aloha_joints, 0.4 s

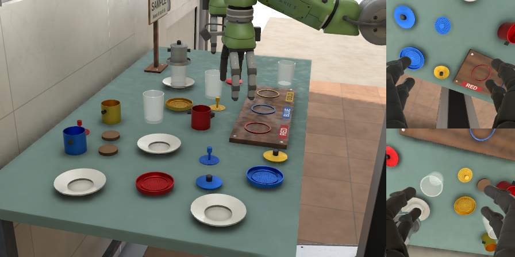R joints 3 -28 75 67 117 152 24, 440 -217 188, -1 0 -100, 0 100 0, 99, tips 18 -58 147, 18 57 147, -18 57 147, -18 -57 147. L joints -10 -37 81 68 120 147 -130, 410 138 185, -1 0 -100, 16 -99 -1, 117, tips 18 67 147, 18 -66 147, -18 -66 147, -18 66 147. Torso joints 802. Base. Camera 502 1207 557, 1 -91 -42, -100 -2 2
[-0.179, -0.651, 1.416, 1.183, 2.101, 2.570, -2.272, 0.93, 0.018, 0.067, 0.147, 0.018, -0.066, 0.147, -0.018, -0.066, 0.147, -0.018, 0.066, 0.147, 0.056, -0.494, 1.307, 1.170, 2.040, 2.645, 0.413, 0.78, 0.018, -0.058, 0.147, 0.018, 0.057, 0.147, -0.018, 0.057, 0.147, -0.018, -0.057, 0.147, 0.802, 0.000, 0.000, 0.000]

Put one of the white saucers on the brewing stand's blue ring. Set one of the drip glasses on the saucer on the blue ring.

[-0.162, -0.231, 1.048, 1.060, 2.229, 2.399, -1.862, 0.85, 0.018, 0.066, 0.147, 0.018, -0.066, 0.147, -0.018, -0.066, 0.147, -0.018, 0.066, 0.147, 0.175, -0.419, 1.124, 1.150, 2.261, 2.358, 0.515, 0.61, 0.018, -0.047, 0.147, 0.018, 0.046, 0.147, -0.018, 0.046, 0.147, -0.018, -0.046, 0.147, 0.799, 0.000, 0.000, 0.000]
